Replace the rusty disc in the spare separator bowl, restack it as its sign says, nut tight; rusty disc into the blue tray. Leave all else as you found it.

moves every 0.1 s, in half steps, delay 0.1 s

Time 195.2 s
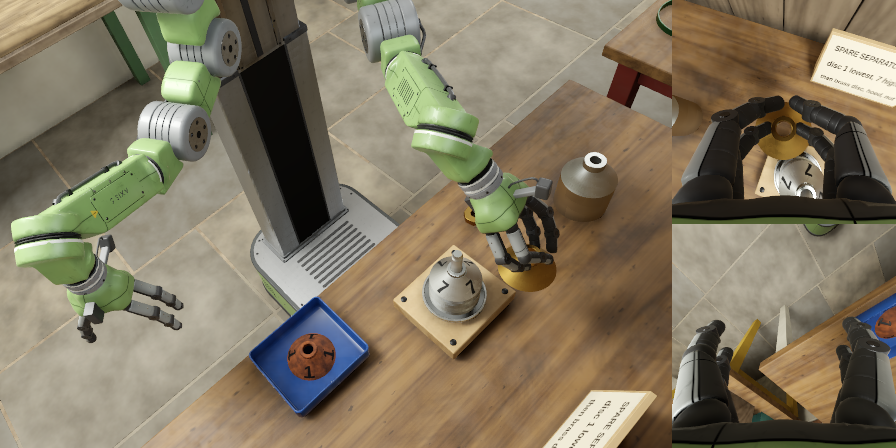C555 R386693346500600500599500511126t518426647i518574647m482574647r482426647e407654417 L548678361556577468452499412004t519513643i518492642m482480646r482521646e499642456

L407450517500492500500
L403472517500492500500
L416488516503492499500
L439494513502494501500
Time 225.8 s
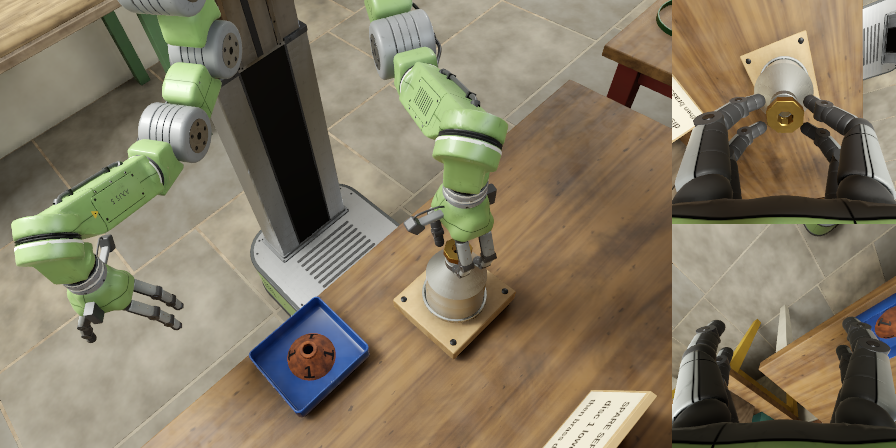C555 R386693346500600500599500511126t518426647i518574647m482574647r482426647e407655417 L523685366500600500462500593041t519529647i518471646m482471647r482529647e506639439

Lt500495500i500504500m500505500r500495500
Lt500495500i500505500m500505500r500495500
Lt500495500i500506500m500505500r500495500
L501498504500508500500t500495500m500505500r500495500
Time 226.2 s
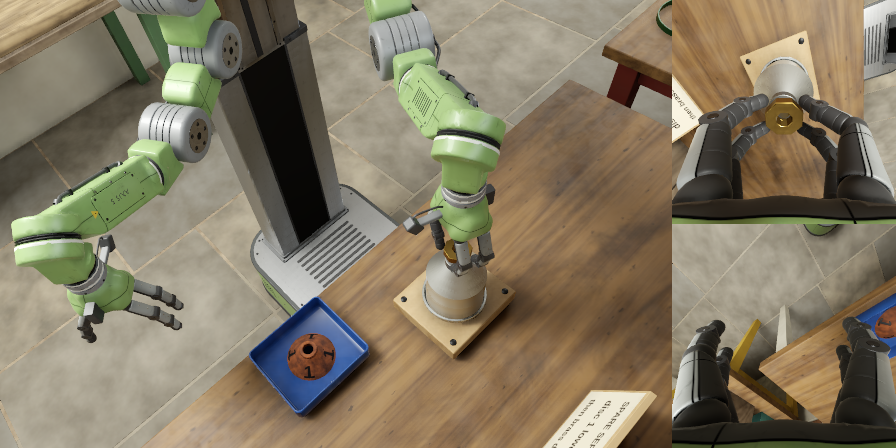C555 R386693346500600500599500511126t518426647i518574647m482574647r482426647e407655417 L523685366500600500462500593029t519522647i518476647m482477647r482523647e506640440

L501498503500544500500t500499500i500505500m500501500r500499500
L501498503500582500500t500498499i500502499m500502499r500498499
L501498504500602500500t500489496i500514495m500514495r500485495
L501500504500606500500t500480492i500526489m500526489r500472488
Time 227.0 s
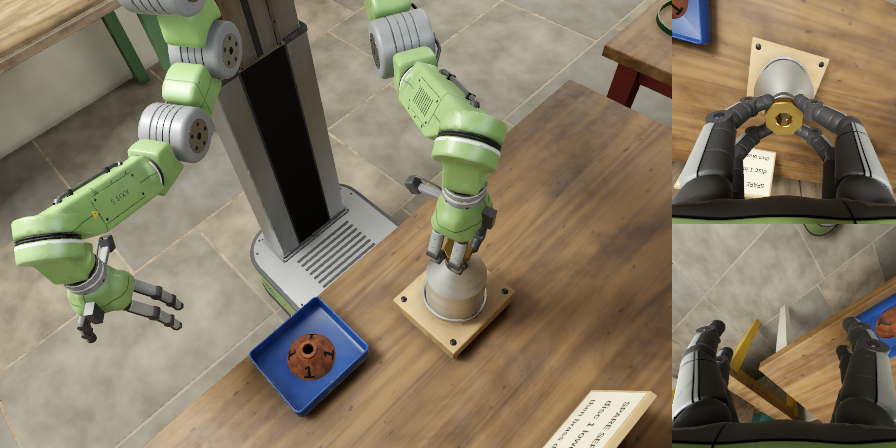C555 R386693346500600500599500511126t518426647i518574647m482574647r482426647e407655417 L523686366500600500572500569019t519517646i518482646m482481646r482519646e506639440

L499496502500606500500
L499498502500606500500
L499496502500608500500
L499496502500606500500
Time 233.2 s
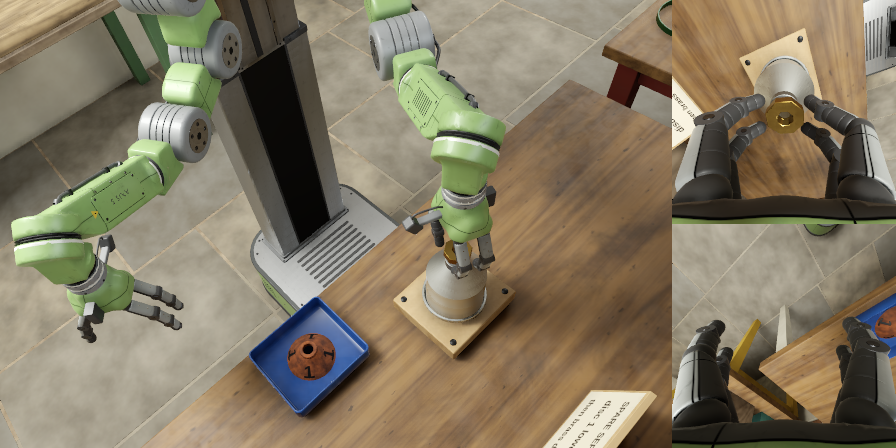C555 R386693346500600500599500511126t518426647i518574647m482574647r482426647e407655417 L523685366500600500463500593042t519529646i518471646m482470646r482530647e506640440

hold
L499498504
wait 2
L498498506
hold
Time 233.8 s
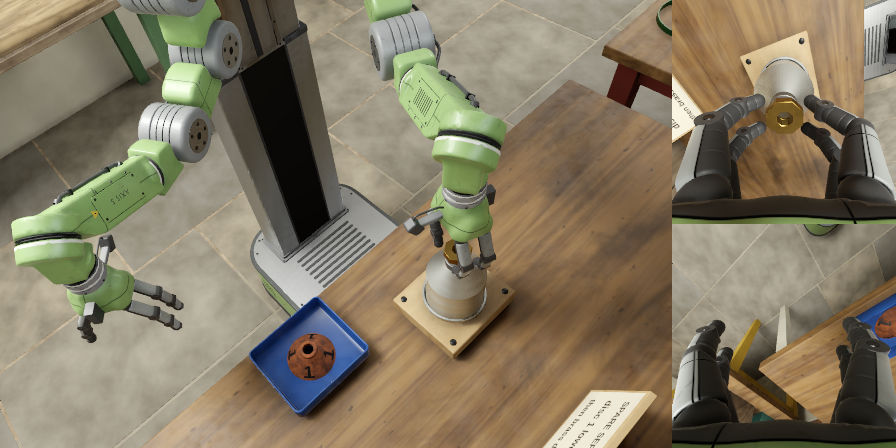C555 R386693346500600500599500511126t518426647i518574647m482574647r482426647e407655417 L523685366500600500462500592042t519529646i518471646m482470646r482530647e506640440

hold
hold
Lt500495500i500504500m500505500r500495500
L501500504
Li500504500r500495500
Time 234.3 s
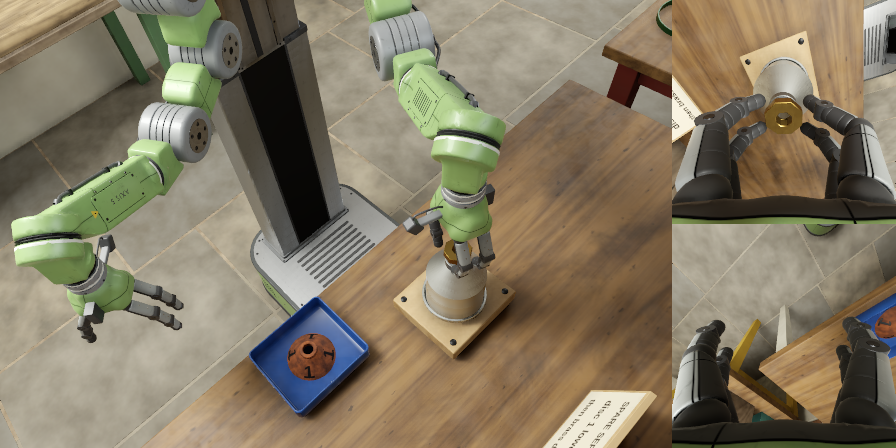C555 R386693346500600500599500511126t518426647i518574647m482574647r482426647e407655417 L523686366500600500462500593036t519526646i518473646m482474646r482526647e506641440

Lt499495500i500504500m500505500r500495500
Lt499495500i500504500m500505500r500495500
L501498504501508498500t500495500i500504500r500495500
L501498503501544498500t501500500i500504500m500500501r500495500
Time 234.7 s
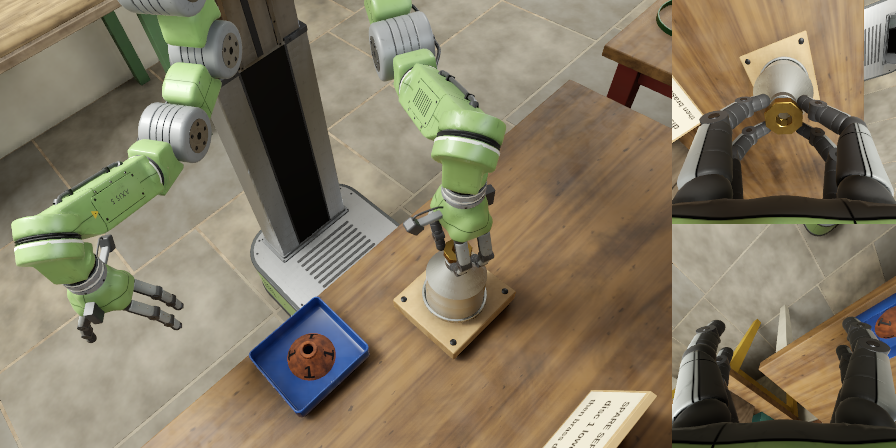C555 R386693346500600500599500511126t518426647i518574647m482574647r482426647e407655417 L523686366500600500464500593027t518521647i518478646m482478647r482522647e506641440

L501498503500584500500t500501500i500504500m500499500r500499500
L501498504500602500500t500499500i500500501m500501500r500498499
L501500504500606500500t499489497i500512496m500515495r500486495
L501500504500606500500t500481493i500524490m500527489r500473489
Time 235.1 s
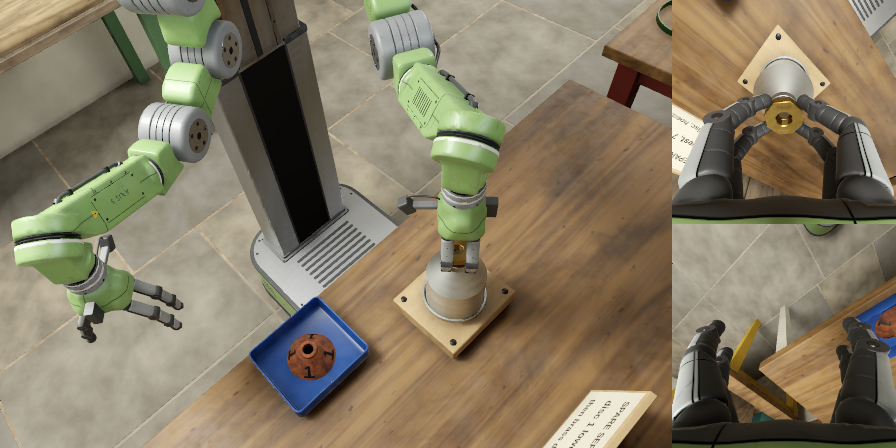C555 R386693346500600500599500511126t518426647i518574647m482574647r482426647e407655416 L523686366500600500531500595025t519520647i518479647m482478647r482521647e506640440

L501498504500606500500t500475489i500533483m500535483r500465483
L499498502500608500500t500477489r500467483
L499496504500608500500t499479490m500532484
L499496504500606500500
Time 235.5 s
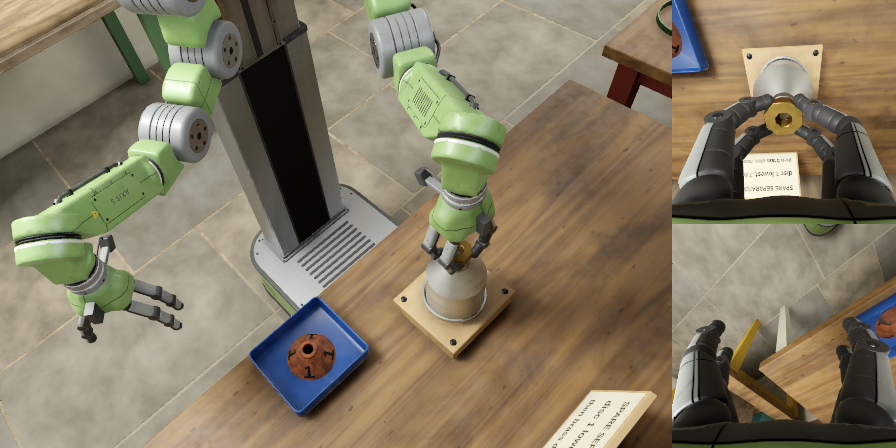C555 R386693346500600500599500511126t518426647i518574647m482574647r482426647e407655416 L523686366500600500589500545019t520516645i518481646m482481646r482518646e506639440

L499496504500606500500i500532484
L499496504499608502500
L499496504499606502500
L499496504500606500500
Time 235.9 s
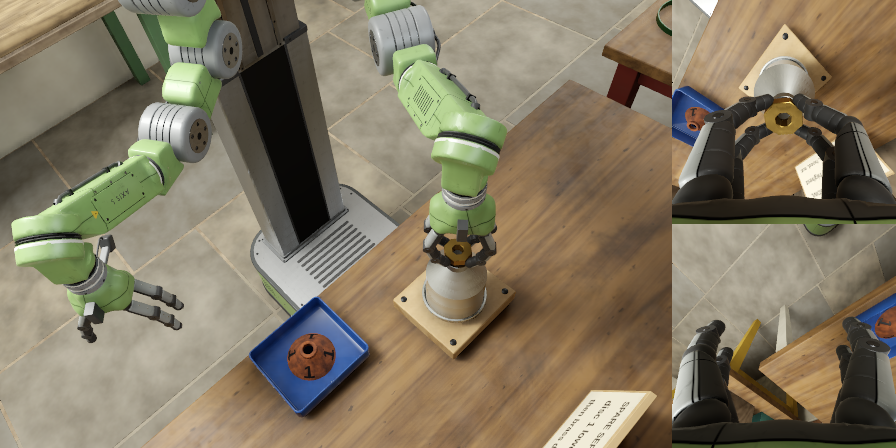C555 R386693346500600500599500511126t518426647i518574647m482574647r482426647e407655417 L523686366499600500595501469019t520517645i518481646m482481646r482518646e506638440

L499496504498606499500
L499496504498606499500
L501496504500606500500
L501496504500606500500
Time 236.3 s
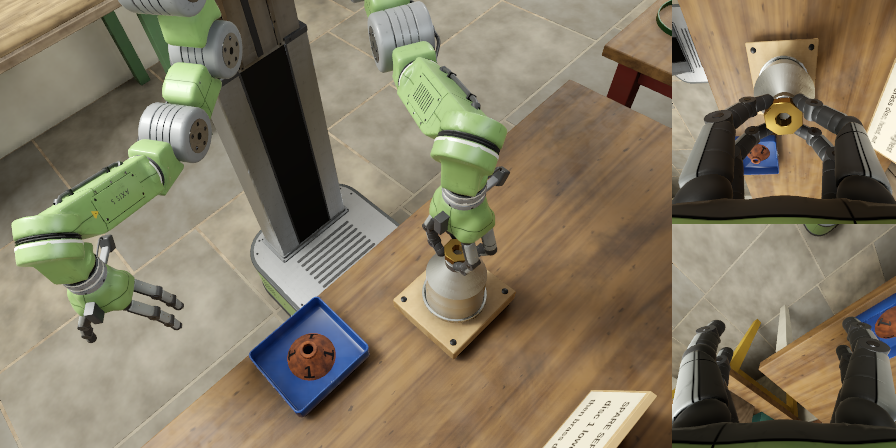C555 R386693346500600500599500511126t518426647i518574647m482574647r482426647e407655417 L523686366500600500545500411019t520516646i518481646m482481646r482518646e506636441

L501496504500606500500
L501496504500606500500
L501496504500606500500
Re499498497 L501498504498606499500e501496498
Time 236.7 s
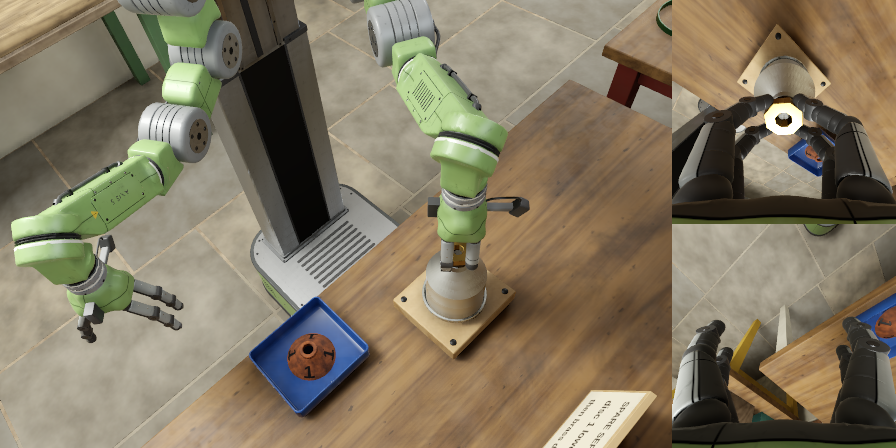C555 R386693346500600500599500511126t518426647i518574647m482574647r482426647e407655417 L523686366500600501469501405019t520516645i518481646m482481646r482518646e506633441

L501498504498606499500
L501496504500606500500
L501498504500608500500
L501498504500606500500
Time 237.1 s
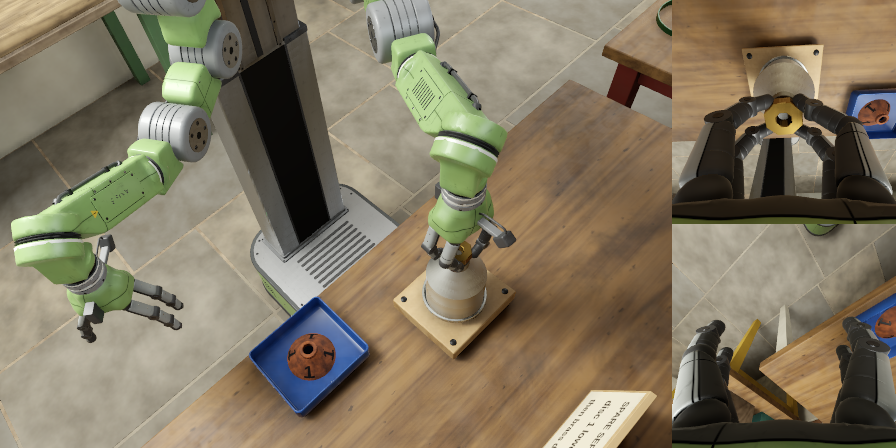C555 R386693346500600500599500511126t518426647i518574647m482574647r482426647e407654417 L523686366500600500411500455019t520516645i518481646m482481646r482518646e505631441

L501498504498606499500
L501498504498606499500
L501498504500600500500t498480491i501532484m501532484r501468484
L501498504500562500500i501532484m501531484r501468484
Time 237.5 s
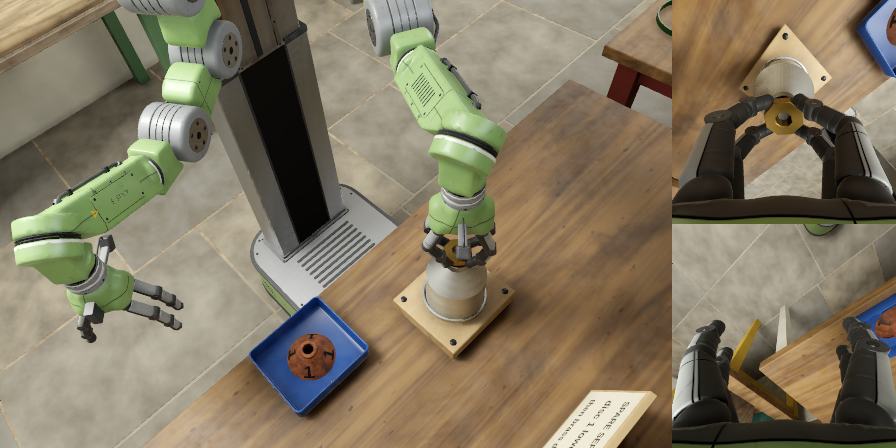C555 R386693346500600500599500511126t518426647i518574647m482574647r482426647e407654417 L523687366500600500404500529019t520517646i518481646m482481646r482518646e505628442

L501496504500524500500i501531484m501532484r501468484
Li501532484m501532484r501468484
Li501531484m501532484r501468484
Li501532484m501532484r501468484
Li502532484m502532484r502468484
Lt499490496i501517494m501517494r501483494
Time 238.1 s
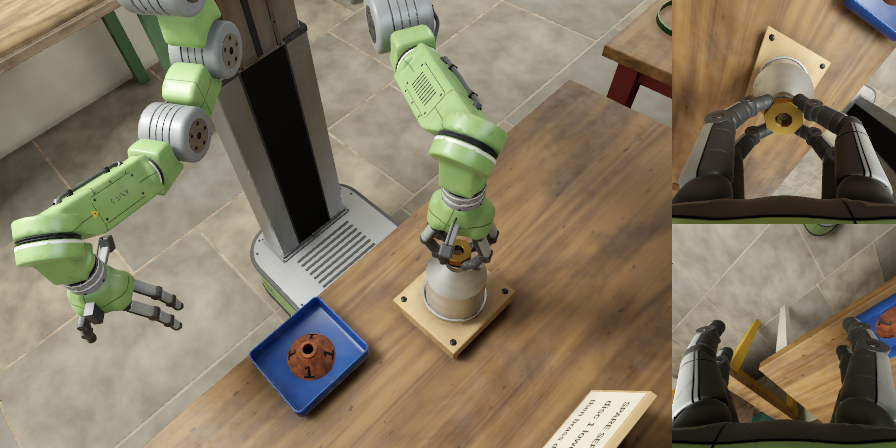C555 R386693346500600500599500511126t518426647i518574647m482574647r482426647e407654417 L523687366500600500408500539020t520517646i518481646m482481646r482518646e505628442

L501494504t500499500i500501500m500501500r500499500
Lt500501500i500499500m500499500r500501500
Lt500501500i500499500m500499500r500501500
Lt500501499i500499499m500499499r500501499
Lt500502499i500498499m500498499r500502499
L499498504500476500500t499509500i500492500m500492500r500508500
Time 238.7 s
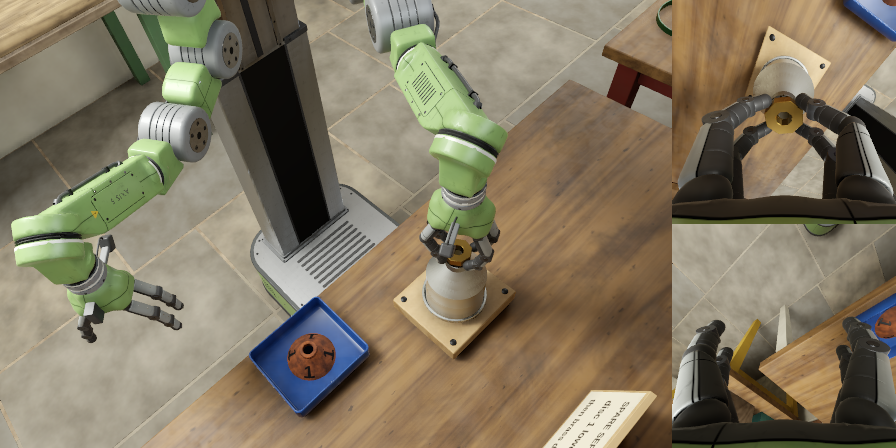C555 R386693346500600500599500511126t518426647i518574647m482574647r482426647e407654417 L523686366500600500408500539026t520520646i518478646m482478646r482522646e505627442

L499498504500434500500t498510500i500490500m500491500r500509500
L501498504500406500500i500494500m500494500r500506500
L501498504500396500500t499502500i500498500m500498500
L501498503500394500500
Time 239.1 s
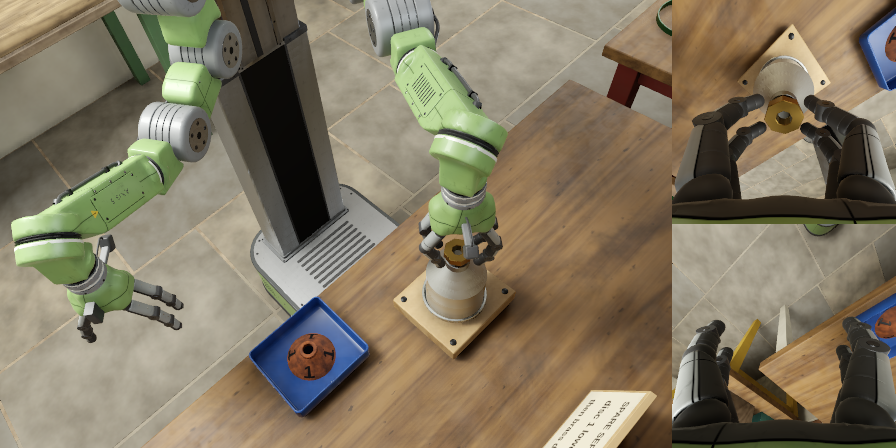C555 R386693346500600500599500511126t518426647i518574647m482574647r482426647e407654417 L523686366500600501402500480044t518530646i518470646m482471646r482529646e505630441

L499500504500394500500
L499500504500394500500
L499498504500394500500
L501496504498394499500
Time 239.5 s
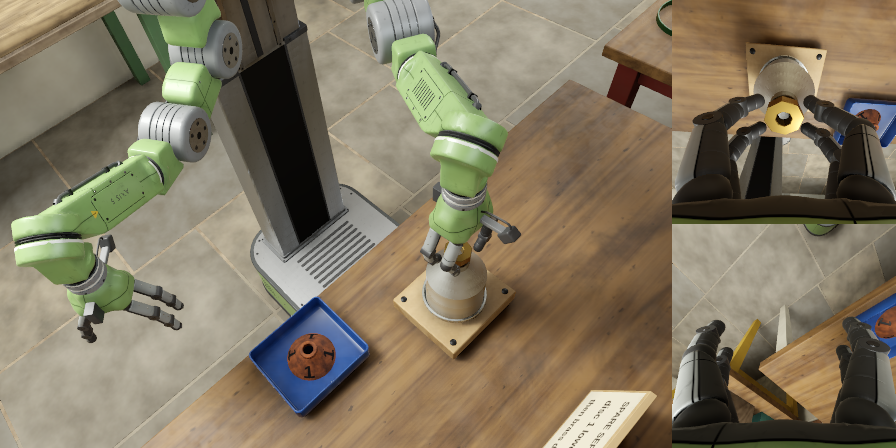C555 R386693346500600500599500511126t518426647i518574647m482574647r482426647e407654417 L523686366500600501445500417042t518529646i518471646m482471646r482529646e506633441

L501498504500394500500
L501500504500394500500
L501498503500394500500
L499500504500394500500
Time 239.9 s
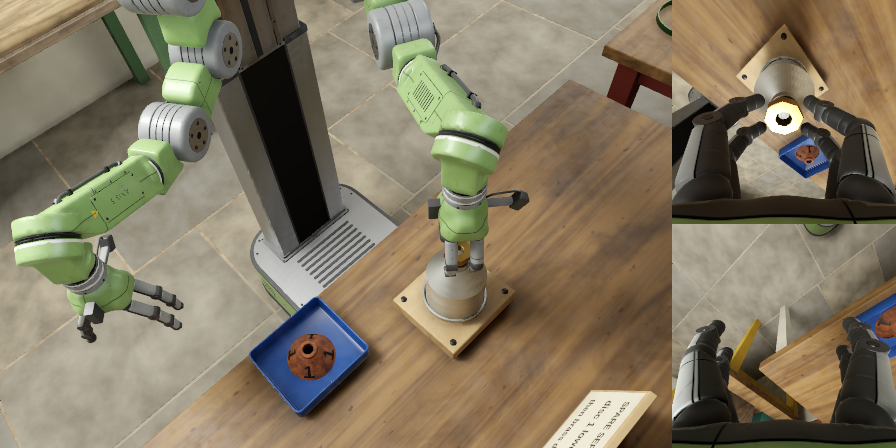C555 R386693346500600500599500511126t518426647i518574647m482574647r482426647e407654417 L523686366500600500520500402042t518529646i518471646m482471646r482529646e506636441

L499498504500394500500
L499498504500394500500
L501496504500392500500
L501498504500392500500
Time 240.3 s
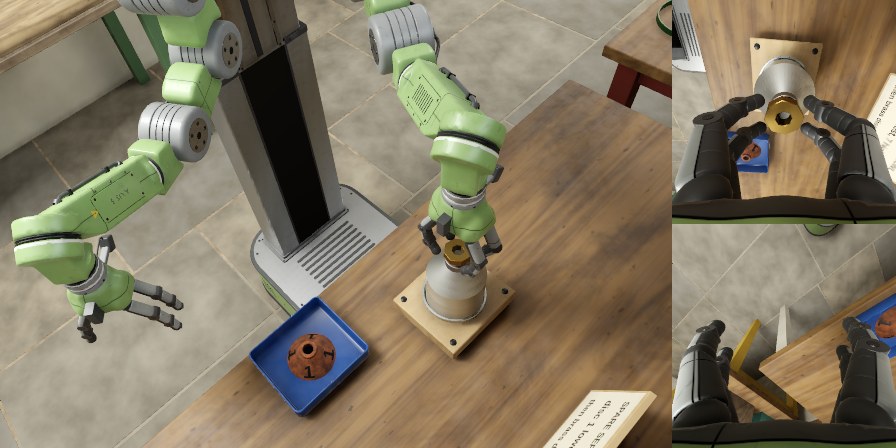C555 R386693346500600500599500511126t518426647i518574647m482574647r482426647e407654417 L523686366500600500584500445042t518529646i518471646m482471646r482529646e506638440

L501498504500394500500
L499498504500394500500
L499498504500396500500
L501500504500394500500
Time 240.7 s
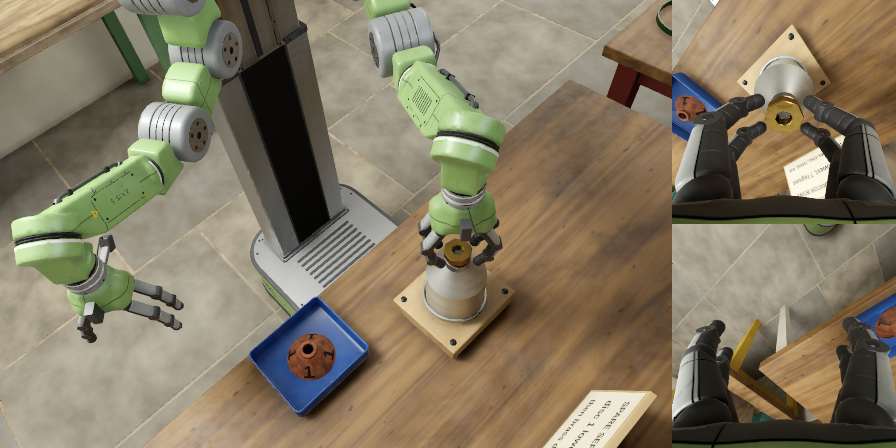C555 R386693346500600500599500511126t518426647i518574647m482574647r482426647e407654417 L523686366500600500598500520042t518529646i518471646m482471646r482529646e506639440

L501498504500394500500
L501496504499394502500
L501496504499394502500
L501500504500394500500
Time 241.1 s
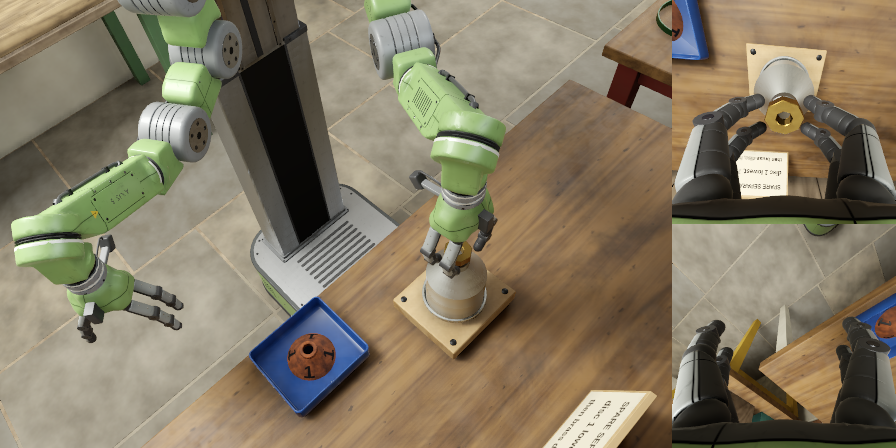C555 R386693346500600500599500511126t518426647i518574647m482574647r482426647e407654417 L523686366500600500555500584042t518529646i518471646m482471646r482529646e506640440

L501498503500394500500
L499498504500394500500
L499498504500394500500
L499498504500418500500
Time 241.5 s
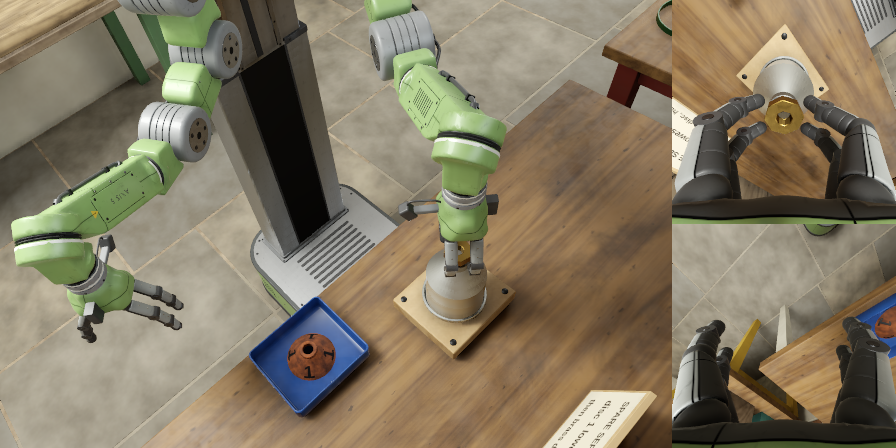C555 R386693346500600500599500511126t518426647i518574647m482574647r482426647e407654417 L523686366500600500480500598042t518529646i518471646m482471646r482529646e506640440

L501496504500458500500
L501498504
hold
hold
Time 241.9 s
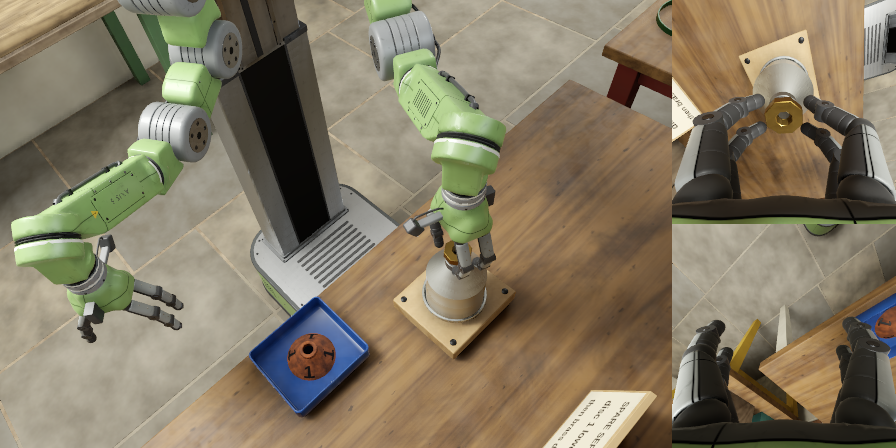C555 R386693346500600500599500511126t518426647i518574647m482574647r482426647e407654417 L523686366500600500462500592042t518529646i518471646m482471646r482529646e506640440

L501498504498494499500t500496500i500504500m500504500r500496500
L501500504498488499500
L501500504500488500500m500504500r500496500
L499498504500492500500t500496500i500504500m500504500r500496500
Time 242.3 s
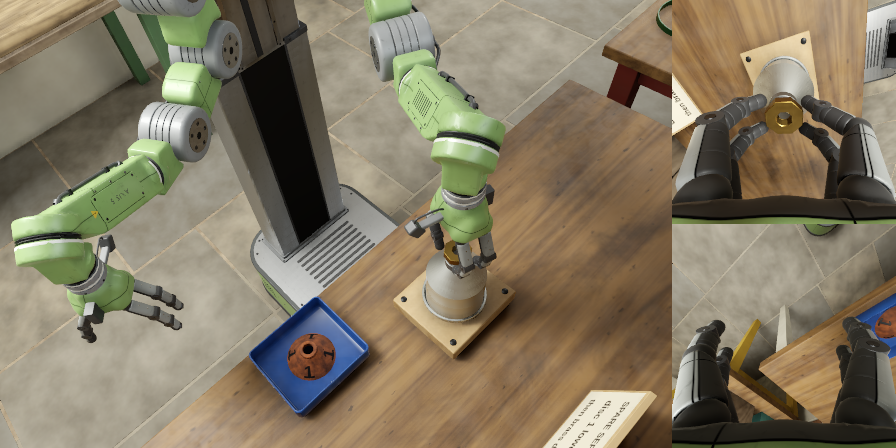C555 R386693346500600500599500511126t518426647i518574647m482574647r482426647e407654417 L523686366500600500456500590035t518525646i518474646m482474646r482526646e506641440

Li500504501m500504501r500496501
L501498504500506500500t500497501m500504501r500496501
L501498504500544500500t500497500i500504500m500504500r500495500
L501498504500584500500t500499501i500505500m500506500r500494500
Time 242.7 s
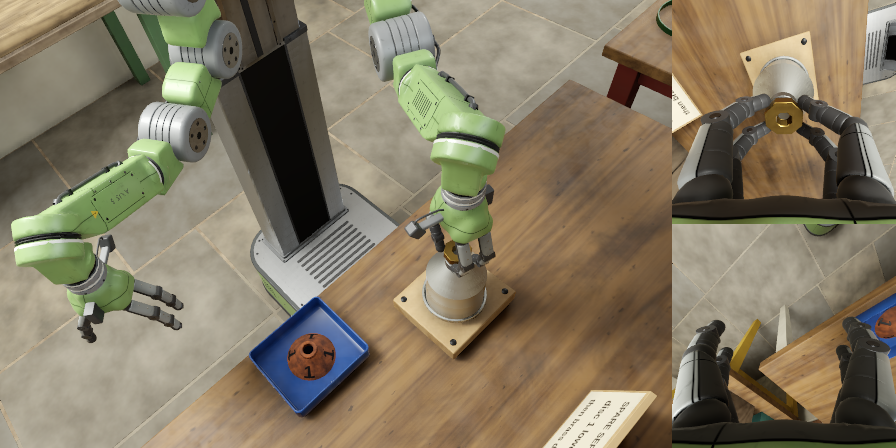C555 R386693346500600500599500511126t518426647i518574647m482574647r482426647e407654417 L523686366500600500467500594028t519522647i518478647m482478647r482522647e506641440

L501500504500604500500t500501500i500506500m500501500r500499500
L501500504500608500500t500496499i500506498m500507498r500493498
L501500504500608500500t500486495i500518493m500520492r500480492
L501500504500608500500t500477491i500529486m500531485r500468485
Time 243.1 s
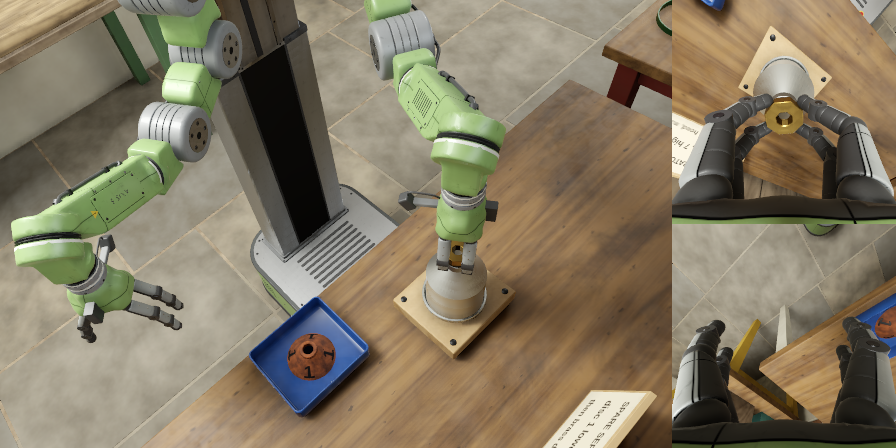C555 R386693346500600500599500511126t518426647i518574647m482574647r482426647e407654417 L523686366500600500543500590024t519520646i518480647m482480647r482520647e506640440

L501498504500608500500t500477489i500533483m500533483r500466482
L501498504500608500500
L499496504500608500500t499480490
L499496504500608500500t498481491
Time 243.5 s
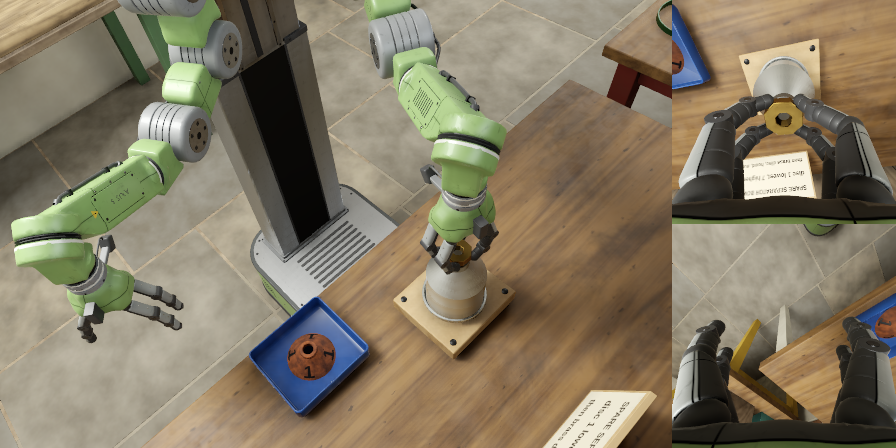C555 R386693346500600500599500511126t518426647i518574647m482574647r482426647e407654417 L523687366500600500594500533020t520517645i518481646m482482646r482518646e506639440

L501496504500608500500
L501496504500608500500
L501496504500608500500
L501496504498608499500
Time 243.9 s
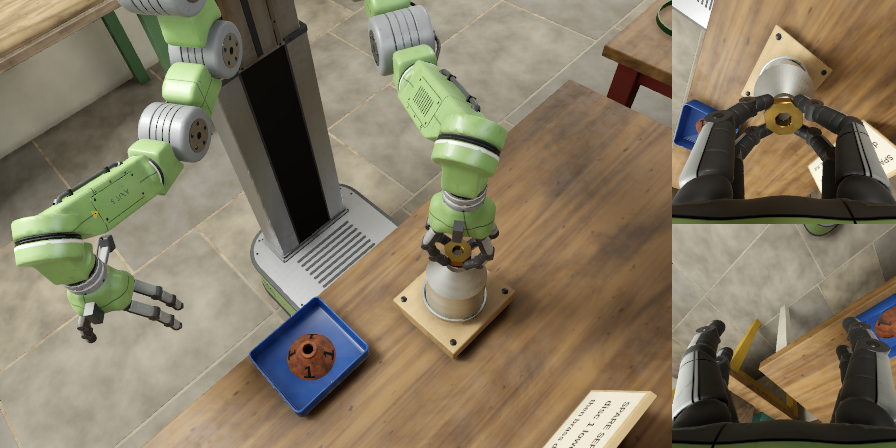C555 R386693346500600500599500511126t518426647i518574647m482574647r482426647e407654417 L523687366500600501589500455020t520517645i518481646m482481646r482518646e506637440

L501496504498608499500
L501496504500608500500
L501496504500608500500
L501496504500608500500
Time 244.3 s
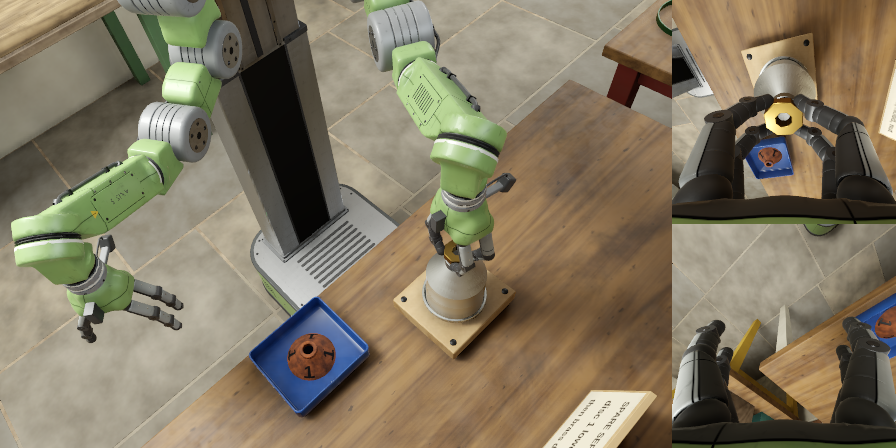C555 R386693346500600500599500511126t518426647i518574647m482574647r482426647e407654417 L523687366500600501530501405020t520517645i518481646m482481646r482518646e506635441

L501496504500608500500
L501496504498608499500
L501498504498608499500
L501498504500608500500
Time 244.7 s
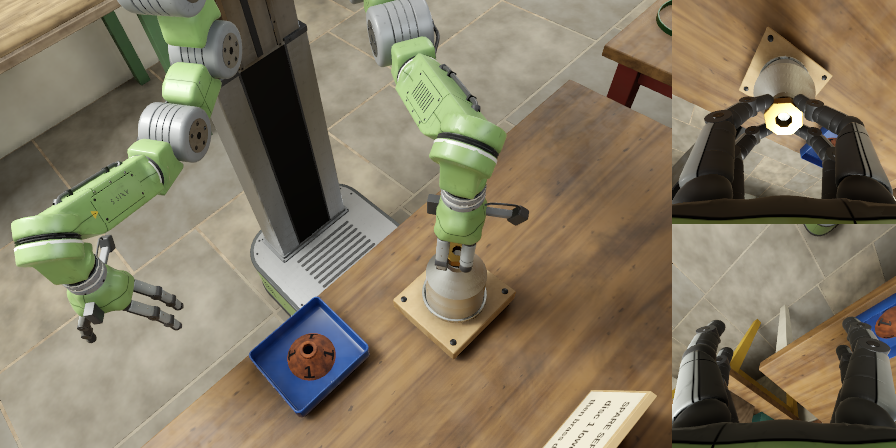C555 R386693346500600500599500511126t518426647i518574647m482574647r482426647e407654417 L523687366500600500453500412020t519517645i518481646m482481646r482518646e505633441

L501498504500608500500
L501498504500608500500
L501498504500608500500
L501498504500608500500
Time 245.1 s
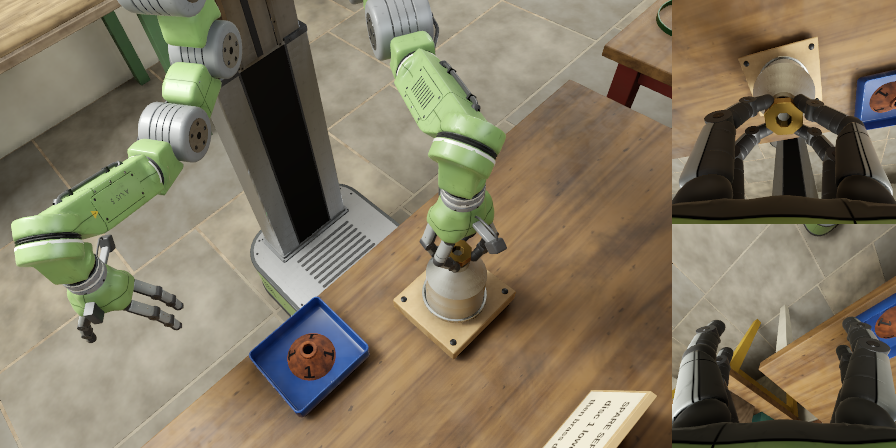C555 R386693346500600500599500511126t518426647i518574647m482574647r482426647e407654417 L523687366501600500404501472020t519517645i518481646m482482646r482518646e505630441

L501498504499608502500
L501498503499602502500
L501496503500564500500i501532484m501532484r501468484
hold
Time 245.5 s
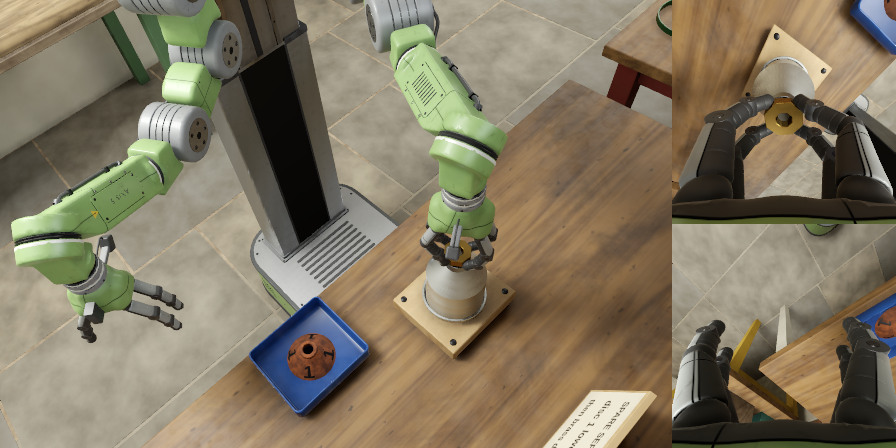C555 R386693346500600500599500511126t518426647i518574647m482574647r482426647e407654417 L523687366500600500407500538020t520517645i518481646m482482646r482518646e505627442

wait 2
Lt499490496i501517493m501517493r501483493
L501494504t500499500i500501500m500501500r500499500
Lt500501500i500499500m500499500r500501500
Lt500501500i500499500m500499500r500501500
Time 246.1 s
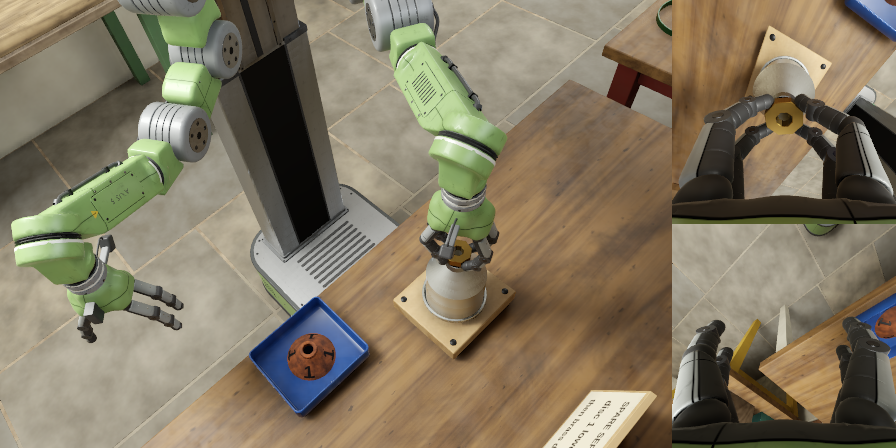C555 R386693346500600500599500511126t518426647i518574647m482574647r482426647e407654417 L523687366500600500408500539023t520519646i518480646m482480646r482520647e505627442

Lt500501500i500498500m500498500r500501500
L499496504498494499500t500502500i500498500m500498500r500501500
L499498504500458500500t499508500i500492500m500492500r500508500
L501498504500418500500t499510500m500491500r500509499
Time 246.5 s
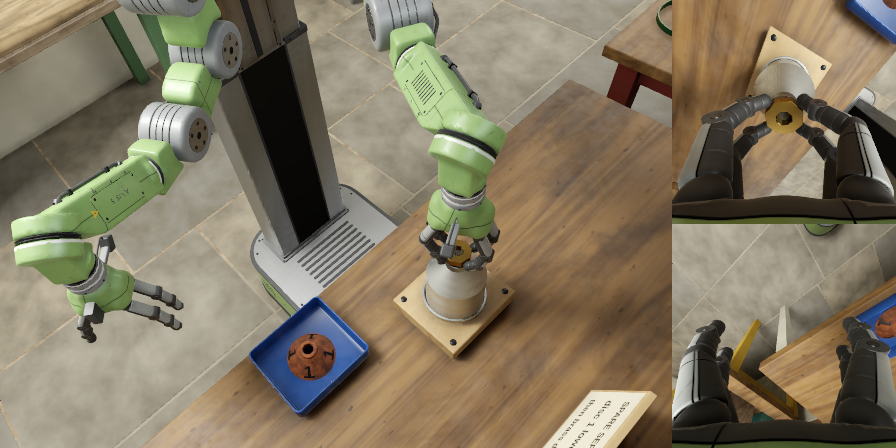C555 R386693346500600500599500511126t518426647i518574647m482574647r482426647e407654417 L523687366500600500404500527030t520523646i518477646m482477647r482523647e505627442

L501498503500398500500t499506500m500493500
L501500504500394500500i500498500m500498500r500502500
L499498504500394500500
L499500504500392500500
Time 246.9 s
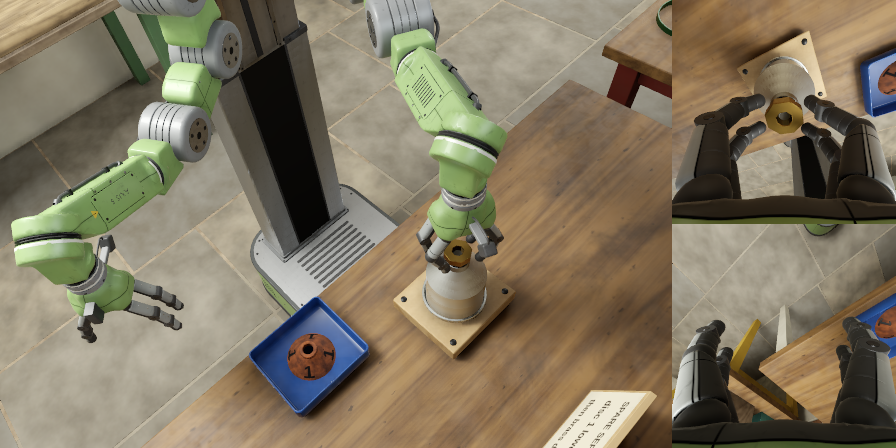C555 R386693346500600500599500511126t518426647i518574647m482574647r482426647e407654417 L523687366500600501412501453042t519529646i518471646m482471647r482530646e505631441

L499498504500392500500
L501498504500394500500
L501498504498394499500
L501498504500394500500
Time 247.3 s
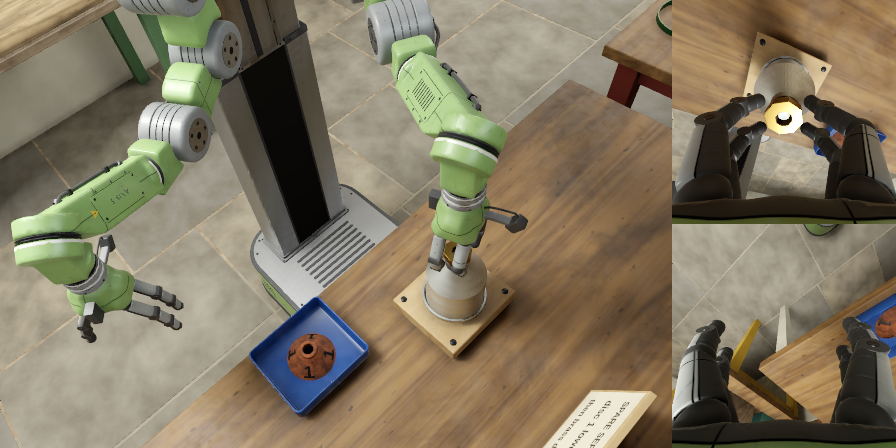C555 R386693346500600500599500511126t518426647i518574647m482574647r482426647e407654417 L523687366500600500472500404042t519529646i518471646m482471647r482529647e505634441

L499498504500394500500
L501496503500394500500
L501500504500394500500
L501500504500394500500
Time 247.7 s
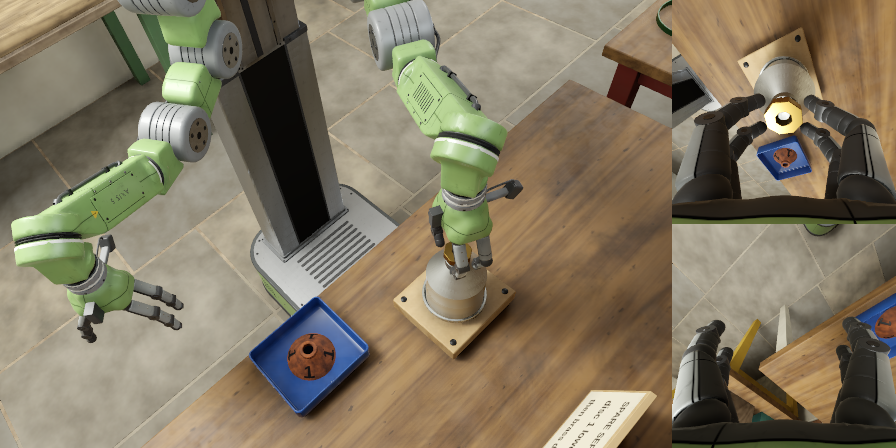C555 R386693346500600500599500511126t518426647i518574647m482574647r482426647e407654417 L523687366500600500548500412042t519529646i518471646m482471647r482529647e506636441

L499498504500396500500
L499496504500394500500
L499498504500394500500
L501500504500394500500
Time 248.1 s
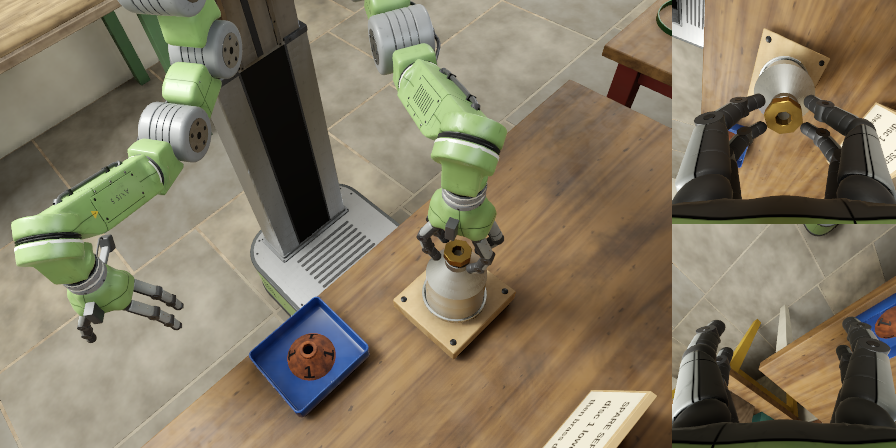C555 R386693346500600500599500511126t518426647i518574647m482574647r482426647e407654417 L523687366500600500596500471042t519529646i518471646m482471647r482529647e506638440

L501498504500394500500
L501498504500392500500
L501498504500394500500
L501498504500394500500
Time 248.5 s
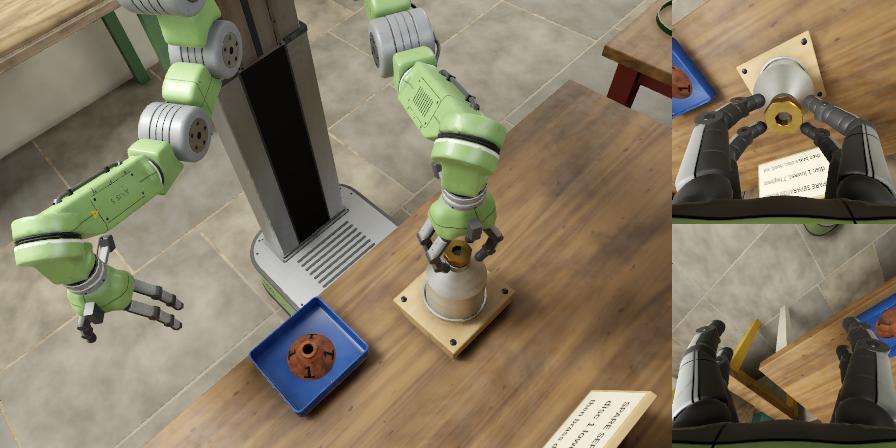C555 R386693346500600500599500511126t518426647i518574647m482574647r482426647e407654417 L523687366500600500588500548042t519529646i518471646m482471647r482529647e506639440

L499496502500394500500
L499498504500394500500
L499498504500394500500
L501498504500394500500
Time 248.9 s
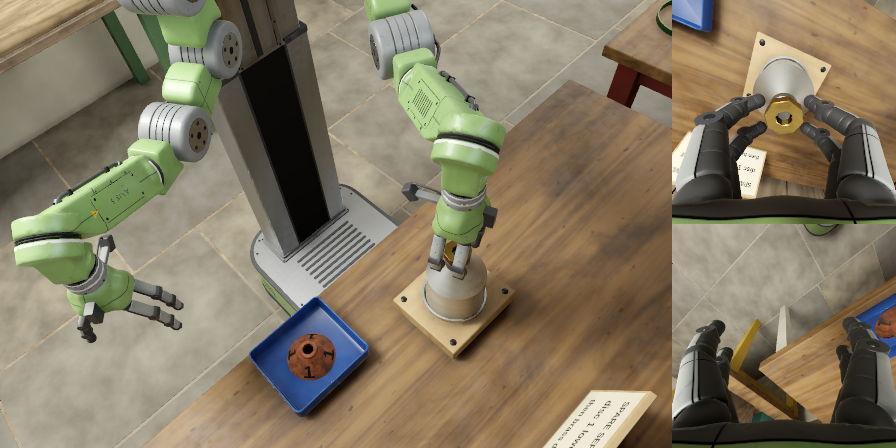C555 R386693346500600500599500511126t518426647i518574647m482574647r482426647e407654417 L523687366500600500528500596042t519529646i518471646m482471647r482529647e506640440

L501498504498394499500
L501498504498402499500
L501500504500438500500
L501496503500476500500
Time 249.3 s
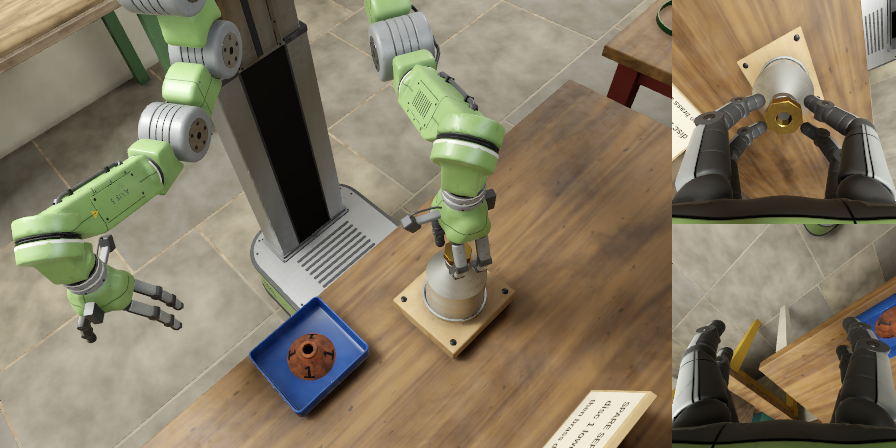C555 R386693346500600500599500511126t518426647i518574647m482574647r482426647e407654417 L523687366500600500464500593042t519529646i518471646m482471647r482529647e506641440

hold
L499498504
Lt500498501i500503500m500503500r500497500
L501500504497494501500t500496501i500505500m500505500r500495500
L501500504497488501500t500496500m500505500r500495500
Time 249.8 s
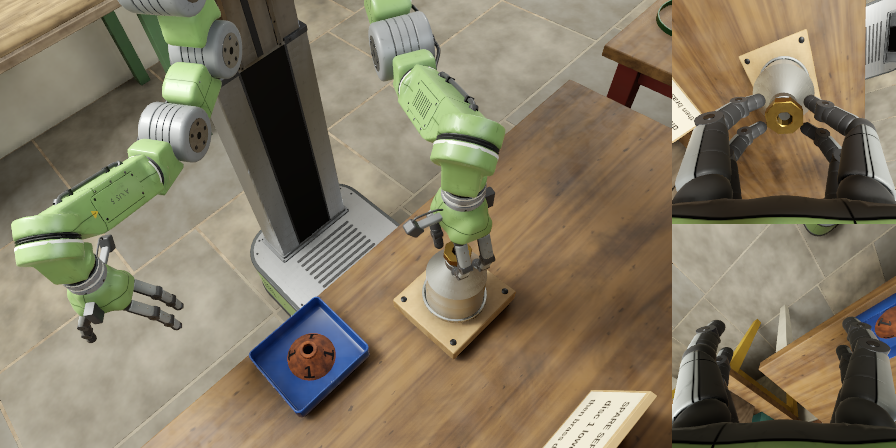C555 R386693346500600500599500511126t518426647i518574647m482574647r482426647e407654417 L523687366500600500462500593040t519528647i518472646m482472647r482528647e506641440

L500500506500488500500t500494500i500505500m500505500r500495500
L498498506500492500500t500494500i500505500m500505500r500495500
L499498504500496500500i500505500m500505500r500495500
L501498504500506500500t500495500i500505500m500505500r500495500
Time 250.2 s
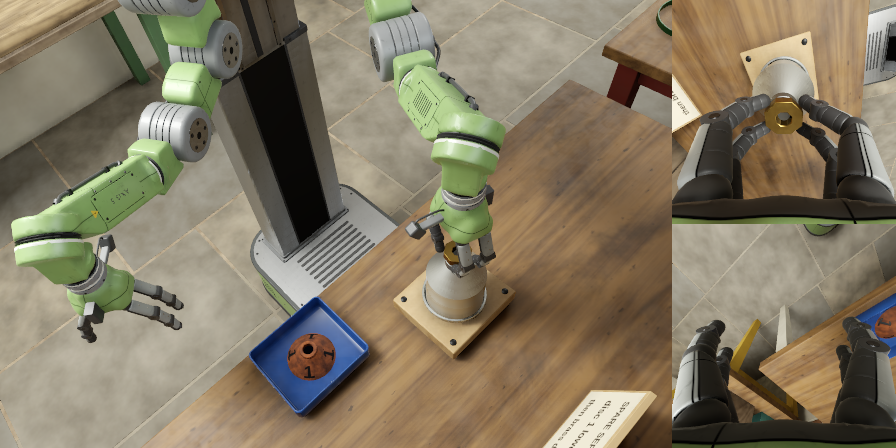C555 R386693346500600500599500511126t518426647i518574647m482574647r482426647e407654417 L523687366500600499455501589027t519521647i518478647m482478647r482522647e506641440

L501498504500542500500t500496498i500505498m500506498r500494498
L501498504500580500500t500487495i500518493m500518493r500481493
L501498504500600500500t499479491i500530486m500530486r500470486
L501498504500606500500t499477489i500533483m500533483r500467483
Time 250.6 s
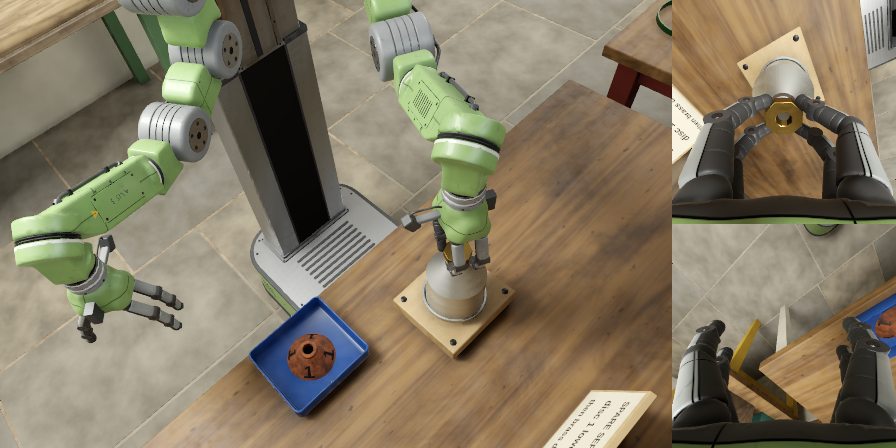C555 R386693346500600500599500511126t518426647i518574647m482574647r482426647e407654417 L523687366500600500493500600022t519519646i518480646m482480646r482519646e506641440

L499496504500606500500i500532484m500532484r500469484
L499496504500604500500t499479490
L499496504498604499500
L499496504498606499500
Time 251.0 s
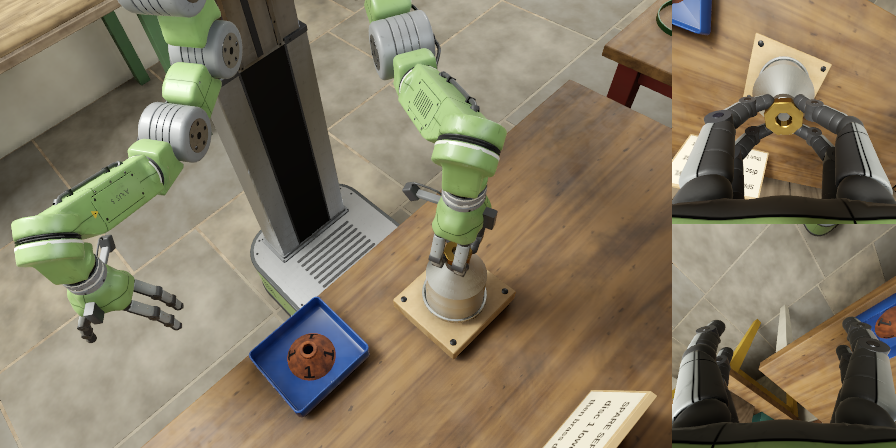C555 R386693346500600500599500511126t518426647i518574647m482574647r482426647e407654417 L523687366500600500564500576020t519517646i518481646m482481646r482518646e506640440

L499496504500604500500
L501496504500604500500
L501496504500604500500
L499496504500604500500
